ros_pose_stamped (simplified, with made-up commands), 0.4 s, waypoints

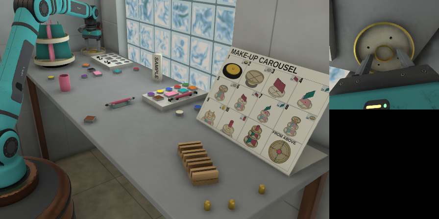R 928 303 24, -1 0 -100, -19 98 0, 68. Base. Camera -443 -1094 516, 76 48 -43, 54 -84 0
pose: {position: {x: 0.9275, y: 0.3033, z: 0.0241}, orientation: {x: 0.096, y: -0.995, z: 0.001, w: 0.003}}
gripper: {position: 0.0684}
base: {forward: 0.0000, left: 0.0000, turn_left: 0.000}

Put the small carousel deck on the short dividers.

pose: {position: {x: 0.9275, y: 0.3034, z: 0.0214}, orientation: {x: 0.096, y: -0.995, z: 0.003, w: 0.006}}
base: {forward: 0.0000, left: -0.0001, turn_left: 0.000}
